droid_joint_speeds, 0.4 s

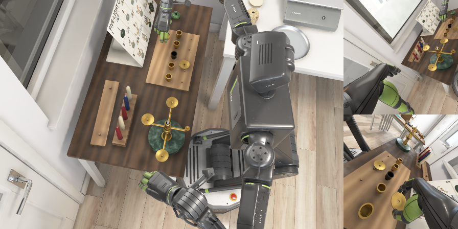R joints 81 82 -107 66 138 -74 -110, 359 -526 71, 1 0 -100, 20 98 0, 45, tips 15 17 124, 24 77 125, 7 77 125, -10 40 60, -21 41 54. L joints 73 79 -29 115 108 -94 0, 361 322 400, 0 0 -100, -76 64 0, 96, tips 15 12 123, 21 -106 124, 4 -106 125, -13 -107 122, -28 -104 102. Torso joints 405. Base. Camera 382 533 1448, -4 -41 -91, -100 -1 5

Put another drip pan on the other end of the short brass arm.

[0.11, 0.25, 0.19, 1.02, -0.40, 0.17, 0.62, 0.68, 0.000, 0.000, 0.000, 0.000, 0.000, 0.000, 0.000, 0.000, 0.000, -0.002, 0.004, -0.008, -0.001, 0.002, -0.006, 0.00, 0.00, 0.00, 0.00, 0.00, 0.00, 0.00, 0.00, 0.000, 0.000, 0.000, 0.000, 0.000, 0.000, 0.000, 0.000, 0.000, 0.000, 0.000, 0.000, 0.000, 0.000, 0.000, 0.000, 0.000, 0.000, 0.000]
